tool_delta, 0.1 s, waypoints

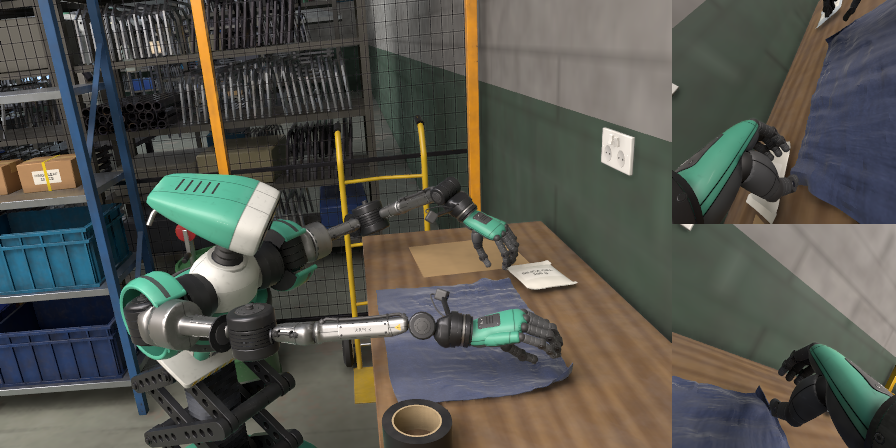R 321 571 904, 72 70 -3, 66 -70 -27, 36, tips 15 21 124, 21 72 125, 4 72 125, -13 72 122, -28 74 109. L 348 570 1312, 24 97 1, -67 16 72, 36, tips 15 -21 124, 21 -72 125, 4 -72 125, -13 -72 122, -28 -74 109. Camera 642, -3 31 95, 100 10 0

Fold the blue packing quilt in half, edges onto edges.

R502506489501500501501t500499500i500500500m500501500r500500500l500499500 L498499490500500500501t500500500i500500500m500500500r500501500l500500500
